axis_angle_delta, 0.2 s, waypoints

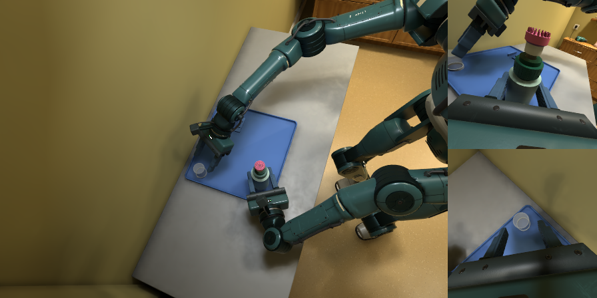R 722 -148 69, 58 25 -78, 38 -93 -1, 62. L 569 -53 63, -8 -97 -22, -100 8 0, 52. Base. Camera 648 237 886, 0 -44 -90, -96 26 -13

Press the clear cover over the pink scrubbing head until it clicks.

right position: 1.1 0.5 -1.4
left position: 0.0 0.0 0.0; rotation: 0.88 0.37 -0.29 0.1; gripper: 4.2
base: 0.0 0.0 0.0
